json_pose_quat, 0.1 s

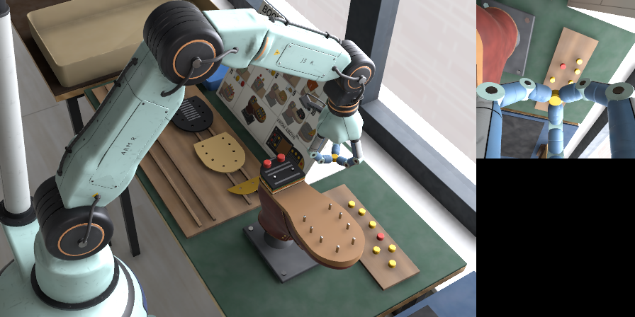R 515 -52 999, 1 0 -100, 98 -21 1, 11, tips 0 -14 132, 12 7 131, -12 7 131. Base. Camera -129 -738 1947, 35 60 -72, 86 -50 1
{"arm": {"position": [0.515, -0.052, 0.999], "rotation": [0.005, 0.778, 0.628, 0.004], "gripper": 0.011, "thumb": [0.000, -0.014, 0.132], "index": [0.012, 0.007, 0.131], "middle": [-0.012, 0.007, 0.131]}, "base": [0.000, 0.000, 0.000]}

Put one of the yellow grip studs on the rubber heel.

{"arm": {"position": [0.473, -0.051, 1.036], "rotation": [0.001, 0.784, 0.621, 0.002], "gripper": 0.000, "thumb": [0.000, -0.010, 0.129], "index": [0.005, 0.003, 0.127], "middle": [-0.005, 0.003, 0.127]}}
